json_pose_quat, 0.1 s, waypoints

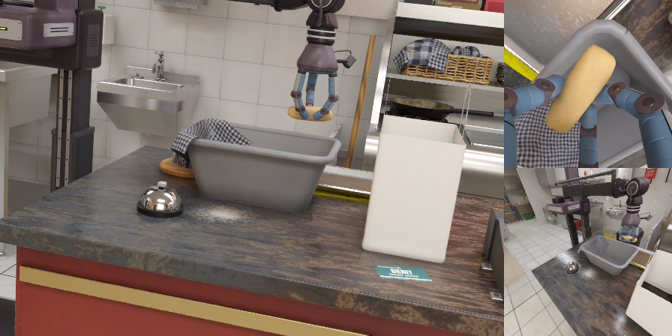R 197 923 1107, 0 0 -100, 97 25 0, 25, tips 0 -33 146, 12 8 145, -12 7 146. Camera 1630 1087 1335, -95 -19 -25, -22 97 11
{"arm": {"position": [0.197, 0.923, 1.107], "rotation": [0.001, 0.611, 0.791, 0.001], "gripper": 0.025, "thumb": [0.000, -0.033, 0.146], "index": [0.012, 0.008, 0.145], "middle": [-0.012, 0.007, 0.146]}}

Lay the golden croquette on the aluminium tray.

{"arm": {"position": [0.130, 0.954, 1.106], "rotation": [-0.003, 0.604, 0.797, 0.000], "gripper": 0.010, "thumb": [0.000, -0.027, 0.144], "index": [0.011, 0.003, 0.144], "middle": [-0.012, 0.002, 0.145]}}
